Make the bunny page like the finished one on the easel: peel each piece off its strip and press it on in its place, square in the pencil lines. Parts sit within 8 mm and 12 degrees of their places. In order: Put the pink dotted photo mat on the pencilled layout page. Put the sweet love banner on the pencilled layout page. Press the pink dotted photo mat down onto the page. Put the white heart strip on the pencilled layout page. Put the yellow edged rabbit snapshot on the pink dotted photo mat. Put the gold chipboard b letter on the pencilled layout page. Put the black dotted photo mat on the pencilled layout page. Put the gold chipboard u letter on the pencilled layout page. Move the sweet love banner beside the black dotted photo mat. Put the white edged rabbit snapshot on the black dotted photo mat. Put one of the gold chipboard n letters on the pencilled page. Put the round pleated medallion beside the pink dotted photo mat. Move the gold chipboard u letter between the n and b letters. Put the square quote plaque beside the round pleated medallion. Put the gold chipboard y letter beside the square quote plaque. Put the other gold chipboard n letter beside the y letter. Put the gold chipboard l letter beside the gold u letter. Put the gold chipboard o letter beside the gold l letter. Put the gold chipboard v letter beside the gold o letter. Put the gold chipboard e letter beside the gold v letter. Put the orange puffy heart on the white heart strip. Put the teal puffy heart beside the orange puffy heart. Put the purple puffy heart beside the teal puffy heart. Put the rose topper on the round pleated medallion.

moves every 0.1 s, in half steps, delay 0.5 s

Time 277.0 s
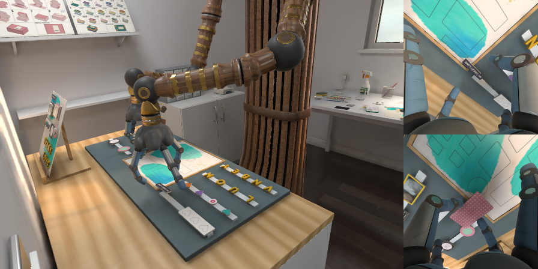C522 R428611511500600500421500438054t500463678i635500667m500537678r365500667e487552596 L458610432500600500579500562097t500564679i643500661m500447679r354500657e560517438

R509500469 L512502481t500489488m500511495
R509500469 L513504483t500488487m500510498e502494494
R509500469 L513508483t500488492m500506500e501494496
R509500469 L512510481m500505500e498496499
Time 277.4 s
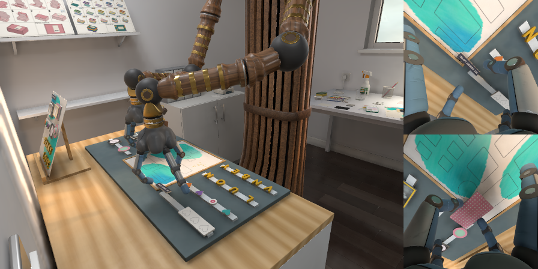C522 R430611503500600500421500438054t500463678i635500667m500537678r365500667e484550592 L461610427500600500579500562065t500548679i643500661m500463668r354500657e562517437

R507502470 L509512484t500495499m500504500
R510504470 L507514490t500496500
R507504470 L505516496t500496500
R509508472 L503510500t500496500
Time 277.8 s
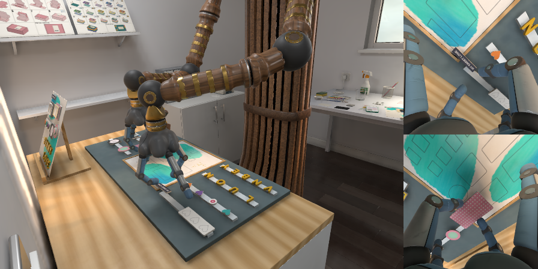C522 R432611496500600500421500438054t500463679i635500667m500537678r365500667e481548588 L463612423500600500579500562037t500532664i643500661m500475663r354500657e564517436

R508512473 Lt500498499m500502499r501500501
R506514479 Lt500499500m500501500r501500500
R503514490 Lt500499499m500501499
R502508497 Lt500499499i500500499m500502499r502500502
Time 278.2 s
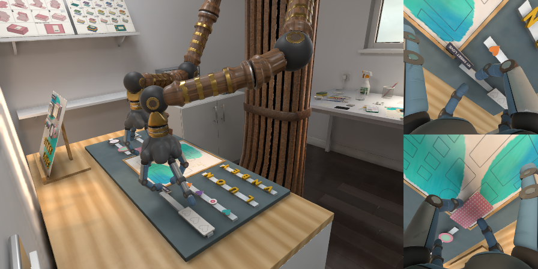C522 R433612489500600500421500438054t500463678i635500667m500537678r365500667e479546583 L465615420500600500579500562026t500525663i643500661m500479663r354500657e564518436

Lt500500501i503500497m500500501r497500497
Lt500499500i502500498m500502499r497500497
Li502500498m500501499r499500499
Lt500499500i505500496m500499500r495500496
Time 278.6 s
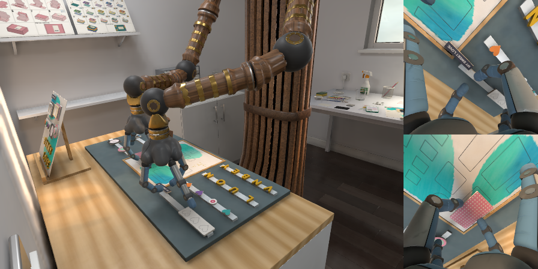C522 R434616484500600500421500438054t500463678i635500667m500537678r365500667e477544579 L465616420500600500579500562023t500523662i643500661m500480662r358500661e564518436

Lm500498501r495500496
L500498503i508500493
L499498504i505500496r497500497
hold
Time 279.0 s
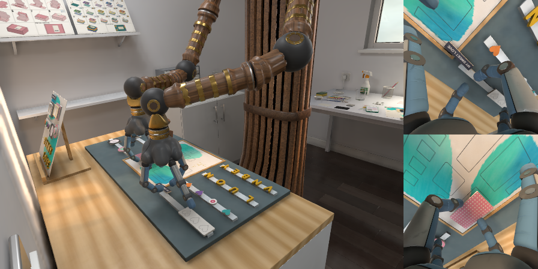C522 R435616483500600500421500438054t500463678i635500667m500537678r365500667e477544579 L465616420500600500579500562021t500522662i640500663m500481662r360500663e564518436

hold
hold
L500486503
L500474503
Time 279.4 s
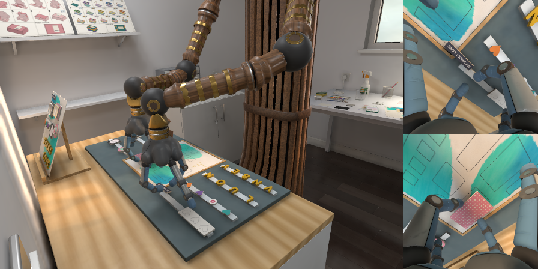C522 R435616483500600500421500438054t500463678i635500667m500537678r365500667e477544579 L465616420500600500579500562022t500521663i646500658m500480662r355500659e564518436

L500468503499500502500
L503470502
L503480502
hold
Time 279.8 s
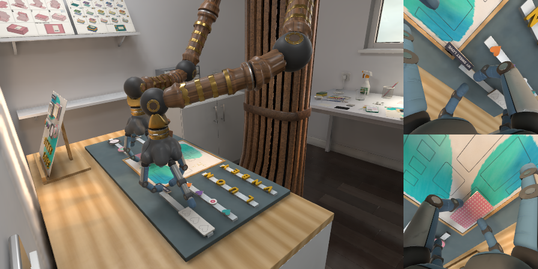C522 R435616483500600500421500438054t500463678i635500667m500537678r365500667e477544579 L464615420500600500579500562022t500521663i646500657m500480662r354500658e564518436

R500500503
hold
Lt500500501m500499501
Lt500510508m500489507
